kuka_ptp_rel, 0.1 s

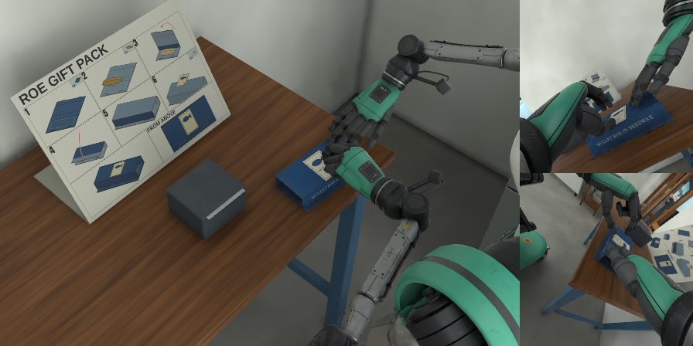R joints 83 33 -99 52 139 -67 -97, 566 -155 828, 0 14 -99, -13 98 13, 30, tips 55 104 74, 27 143 97, 4 154 102, -18 145 97, -40 123 85. L joints 31 16 -66 104 -52 -77 79, 517 -11 886, 72 10 -69, -68 -7 -73, 22, tips 15 -29 124, 23 -65 125, 6 -65 125, -10 -40 66, -22 -39 60. Torso joints 260. Base. Camera -135 641 1953, 52 -37 -77, -58 -81 -1

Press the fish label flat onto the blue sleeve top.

R: GRIP(14.7)
R: SET_middle({middle_x -0.9, middle_y -1.0, middle_z 1.0})
L: PTP_REL {A1 -0.11, A2 0.07, A3 -0.05, A4 -0.24, A5 -0.16, A6 0.17, A7 0.32}
L: GRIP(21.6)
